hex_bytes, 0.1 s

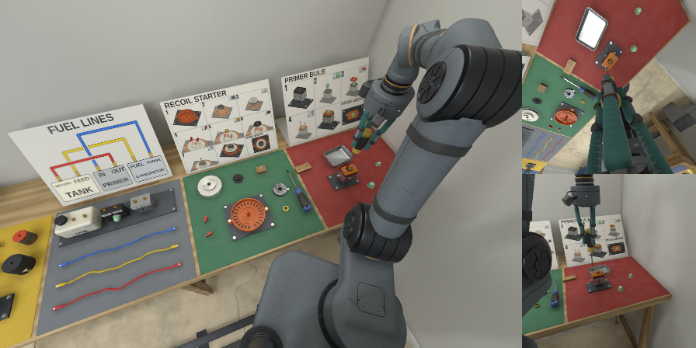R 325 525 460, 0 100 0, 98 0 20, 31. Camera 772, 0 84 54, 100 0 0

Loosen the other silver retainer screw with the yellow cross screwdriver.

8078067FC7FD7FCADDE16
